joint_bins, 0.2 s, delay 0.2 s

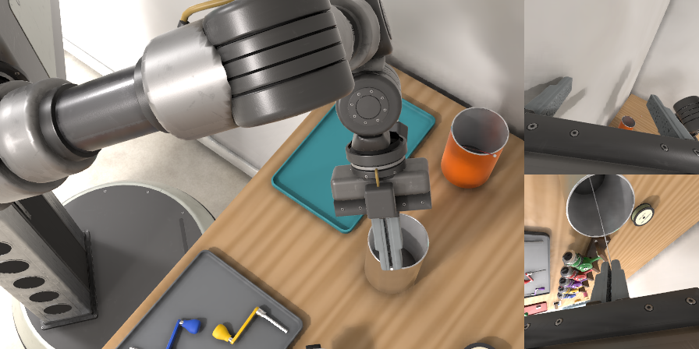R joints 124 16 -146 109 -79 10 -88, 502 -402 163, 0 -65 -76, 95 -23 20, 3. L joints 166 3 -143 144 -24 -59 13, 497 63 448, 91 -42 -7, -42 -91 4, 110. Torso joints 755. Camera 337 -690 993, 4 47 -88, 98 -20 -7

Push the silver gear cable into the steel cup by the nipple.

128 128 128 128 128 128 128 37 128 128 128 128 128 128 128 255 128
